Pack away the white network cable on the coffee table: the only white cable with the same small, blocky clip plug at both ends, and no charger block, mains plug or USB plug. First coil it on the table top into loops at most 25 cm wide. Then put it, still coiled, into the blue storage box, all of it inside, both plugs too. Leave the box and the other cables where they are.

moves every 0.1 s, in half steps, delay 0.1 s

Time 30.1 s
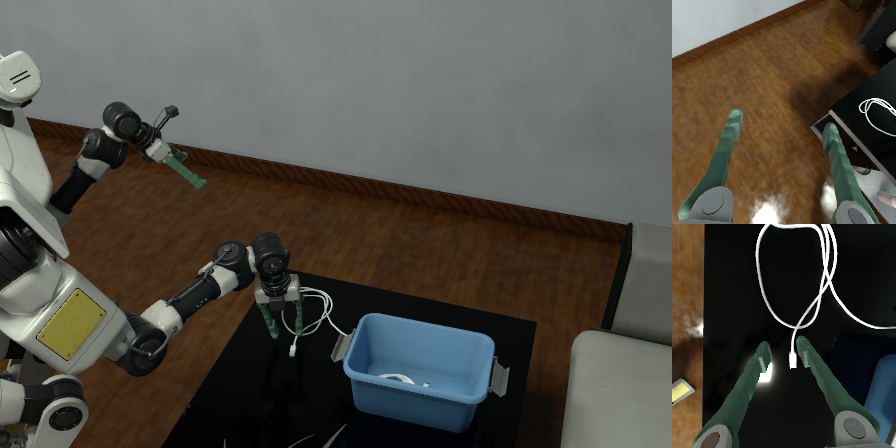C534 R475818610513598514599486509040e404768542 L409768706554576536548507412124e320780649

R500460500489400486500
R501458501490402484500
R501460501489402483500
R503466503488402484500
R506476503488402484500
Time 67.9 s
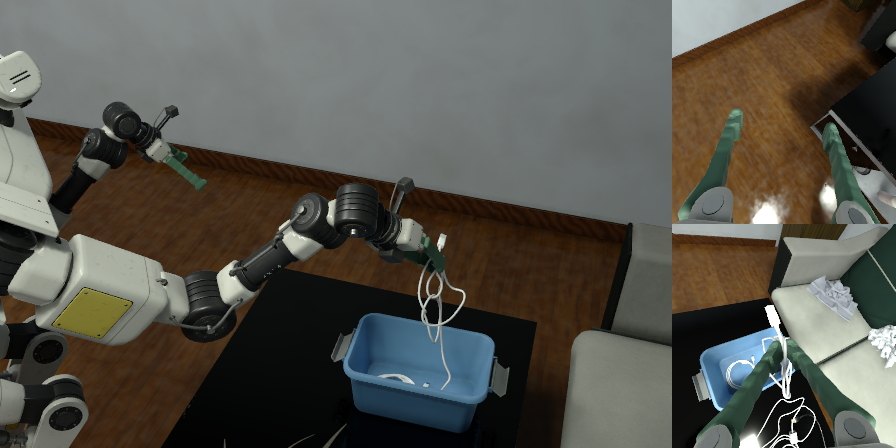C534 R551731559563570535575459447003e442739537 L409768706554576536548507412124e320780649

R527552510494498506500
R530550510494498506500
R530550510494500506500
R527552510494500506500
R520556509494498506500
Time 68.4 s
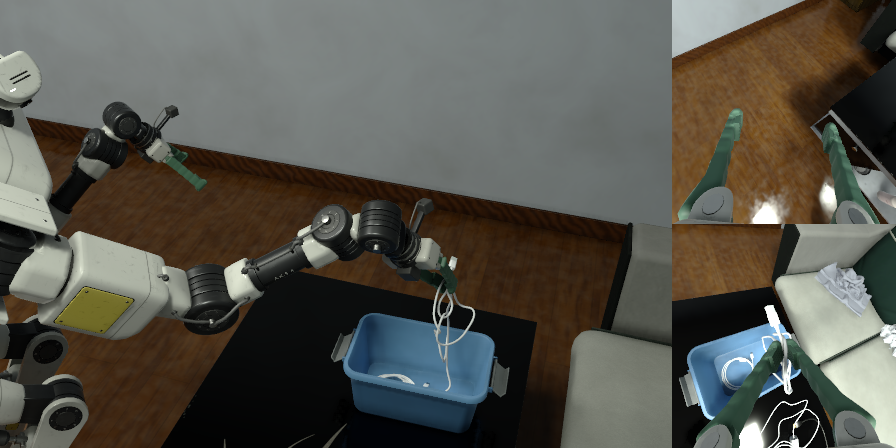C534 R559746562557576532578462450004e443736539 L409768706554576536548507412124e320780649

R515556507496498504500e503498497
R511558509494498503500e500504494
R506560506493496504500
R500560506494496506500
R496560507494496506500
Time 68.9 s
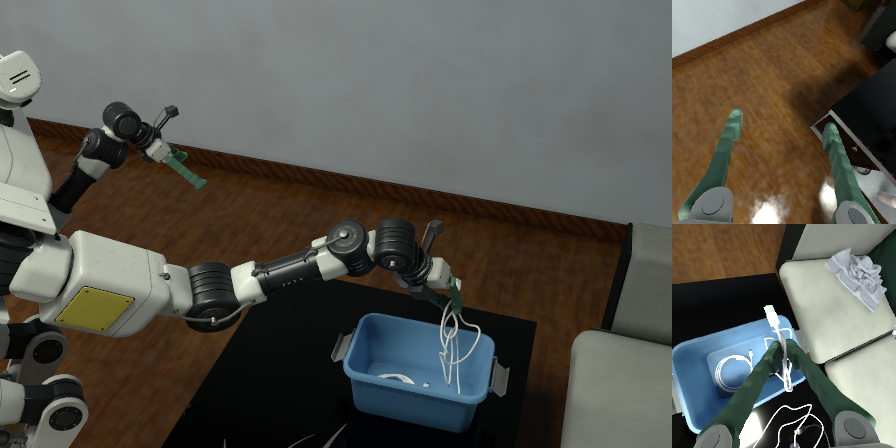C534 R563762565552580529581463454003e444735538 L409768706554576536548507412124e320780649

R490558507494494506500
R487558504493494504500
R484558504493494504500
R480556505493494507500
R476556504493494507500
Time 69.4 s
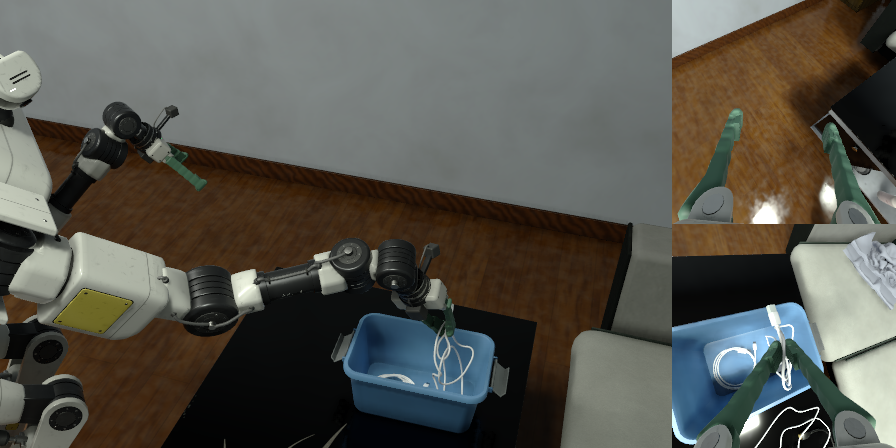C534 R560778566547584526585465461003e443737538 L409768706554576536548507412124e320780649

R474556505493494504500
R473556507493494504500
R474554508493494507500
R477552511493492507500
R476554512494492506500
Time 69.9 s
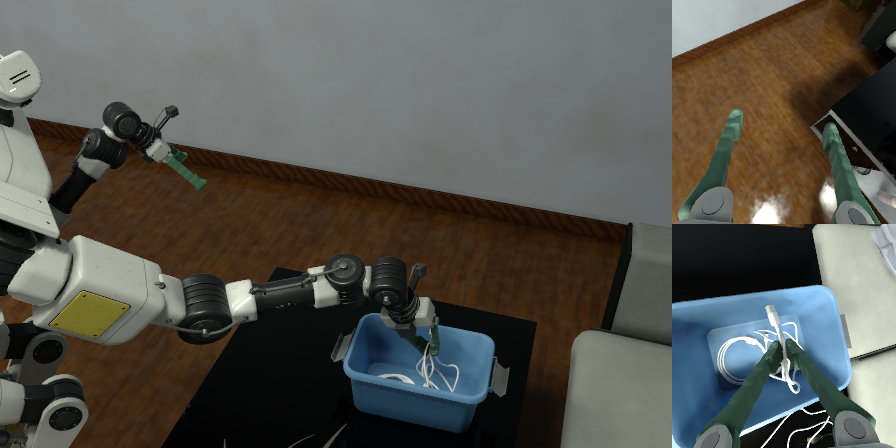C534 R553794568541588523589467468003e440741538 L409768706554576536548507412124e320780649

R476556515494494506500
R477556517494494506500
R481550515496494504500
R484550512497496503500
R489548508497498503500e499504496
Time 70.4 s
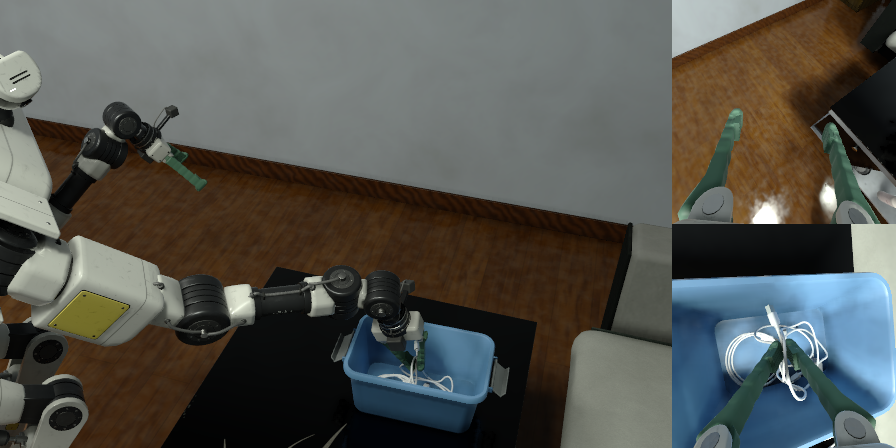C534 R547809571535592520592470476003e439743539 L409768706554576536548507412124e320780649

R493544504e500504494
R494534500e499502496
R497522500
R500512500
R500504500
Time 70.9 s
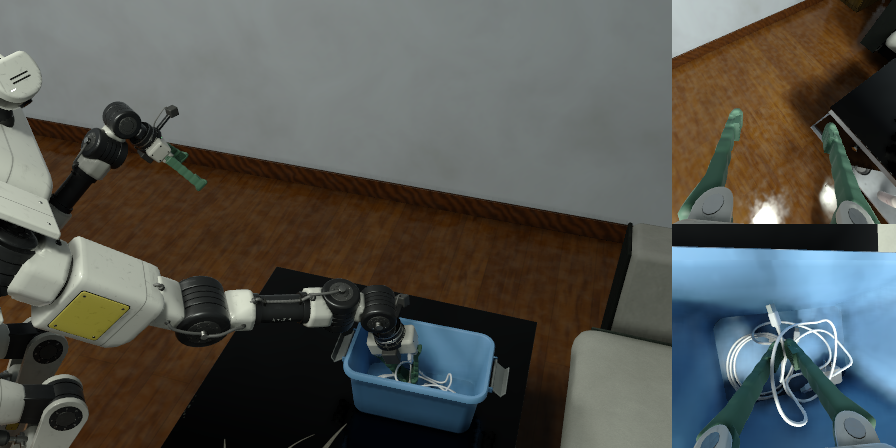C534 R545819573533592519593471477003e439743538 L409768706554576536548507412124e320780649

hold
hold
R500500500500500500540
R500500500500500500540
R500500500500500500540
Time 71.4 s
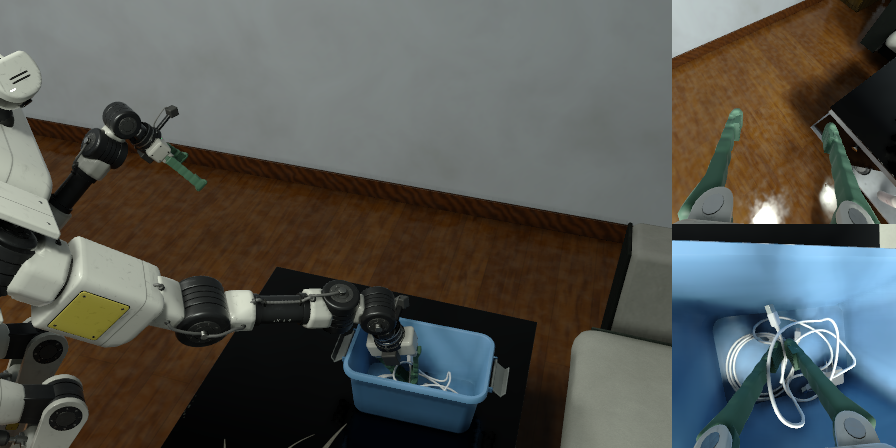C534 R545820573533592519593471477006e439743538 L409768706554576536548507412124e320780649

R500500500500500500540
R500500500500500500540
R500500500500500500534
hold
hold
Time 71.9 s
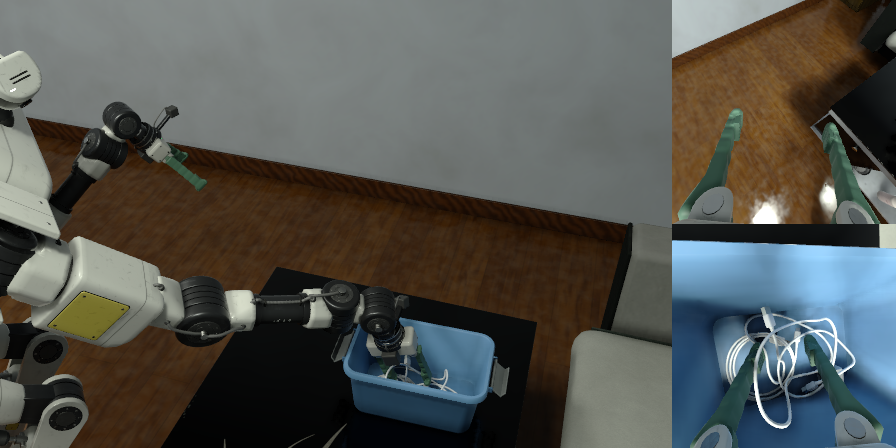C534 R545820573533592519593471477070e439743538 L409768706554576536548507412124e320780649

hold
R500490500
R496474499
R490446496
R485416493
